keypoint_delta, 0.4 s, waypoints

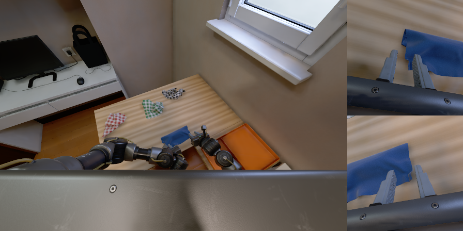R 133 749 315, -31 70 65, 92 5 39, 34. L -44 748 221, -33 69 64, 89 0 46, 28. Base. Head 0 58. Camera 825, 0 85 53, 100 0 0

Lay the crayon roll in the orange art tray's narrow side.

R478484524509520483525532465 L474486505516523478508523474 B500500500
